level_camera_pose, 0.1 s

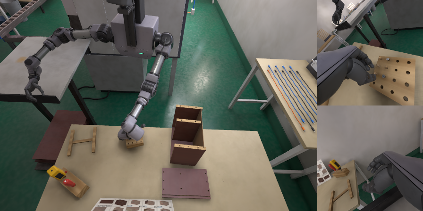R -807 868 726, 67 50 -56, -64 0 -77, 42, tips 15 18 125, 23 76 126, 5 76 125, -13 76 122, -34 76 109. L -182 1006 494, 0 100 0, 86 0 -52, 18, tips 15 -30 125, 22 -63 125, 5 -63 125, -11 -40 66, -27 -38 59. Base. Camera 1855, 3 79 61, 100 -3 0
R298717431567550444436500423042t500500500i500500500m500500500r500500500l500500500 L455751374500600500586500448018t500500500i500500500m500500500r500500500l500500500 B500500500

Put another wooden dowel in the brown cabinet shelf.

L455752373500600500586500449018
